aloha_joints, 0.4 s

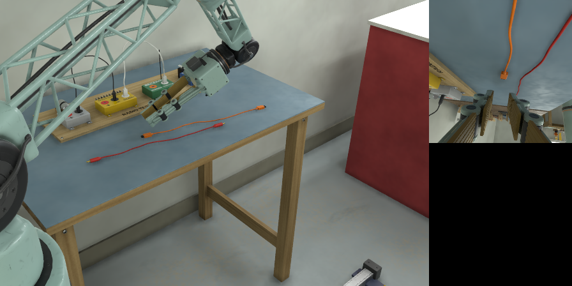R joints -25 73 63 32 98 24, 645 477 68, -85 18 -49, -20 -98 -2, 30. Torso joints 221. Camera -51 -632 783, 55 65 -53, 77 -64 0
[-0.432, 1.269, 1.102, 0.555, 1.705, 0.417, 0.17, 0.221]

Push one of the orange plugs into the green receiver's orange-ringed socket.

[-0.425, 1.283, 1.095, 0.574, 1.720, 0.441, 0.17, 0.222]
